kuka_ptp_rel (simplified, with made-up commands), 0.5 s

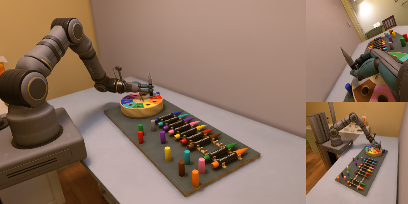R joints -39 55 2 97 86 -79 51, 551 151 101, 97 -6 -24, -6 -100 4, 11, tips 12 29 104, 17 52 105, 3 52 105. Torso joints 552. Base. Camera 63 -745 474, 44 80 -40, 86 -51 -7

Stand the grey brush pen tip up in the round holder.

PTP_REL {A1 -0.03, A2 0.49, A3 0.00, A4 -0.26, A5 -0.04, A6 -0.03, A7 0.23}
GRIP(18.3)
SET_thumb({thumb_x 0.4, thumb_y -11.9, thumb_z 2.5})
SET_index({index_x -0.4, index_y 9.1, index_z 1.7})
SET_middle({middle_x -0.3, middle_y 7.2, middle_z 1.8})
